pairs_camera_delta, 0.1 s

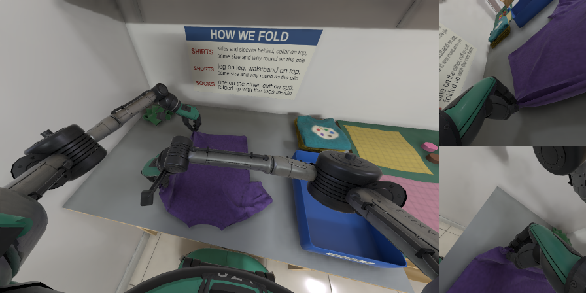R -190 124 486, 1 64 77, -93 -27 23, 0, tips 14 37 124, 20 52 126, 2 48 126, -12 47 122, -28 49 109. L -124 -82 703, 2 59 81, -100 7 -3, 0, tips 15 -41 125, 17 -55 125, 3 -50 126, -12 -47 122, -27 -49 109. Base. Head 9 43. Camera 528, -2 -65 -76

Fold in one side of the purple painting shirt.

R: position x=+38 y=-2 z=-8 rotation rx=-0.1 ry=-1.9 rz=-3.0 thumb thumb_x=+5 thumb_y=+34 thumb_z=-16 index index_x=+0 index_y=-19 index_z=-9 middle middle_x=+3 middle_y=-9 middle_z=-6 ring ring_x=+0 ring_y=+0 ring_z=+0 little little_x=+0 little_y=+1 little_z=+0 | L: position x=+14 y=-2 z=-3 rotation rx=+0.0 ry=+0.3 rz=+1.1 thumb thumb_x=+4 thumb_y=-34 thumb_z=-18 index index_x=+3 index_y=+18 index_z=-8 middle middle_x=+2 middle_y=+11 middle_z=-6 ring ring_x=+0 ring_y=+0 ring_z=+0 little little_x=+0 little_y=+0 little_z=+0 | head pan=-0.1 tilt=+0.0
